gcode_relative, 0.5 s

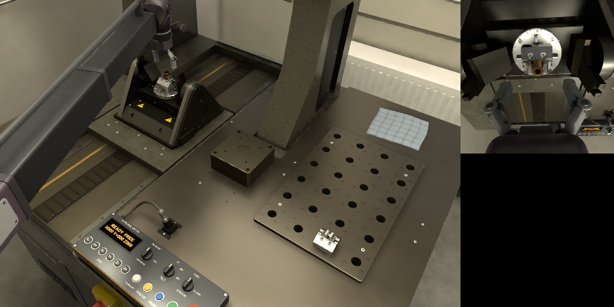R 434 1022 1061, 0 0 -100, 71 -70 0, 66. Camera 488 -152 1737, 10 72 -69, 99 -14 0

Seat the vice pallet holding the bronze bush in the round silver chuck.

G91 G1 X0.1 Y0.0 Z44.6
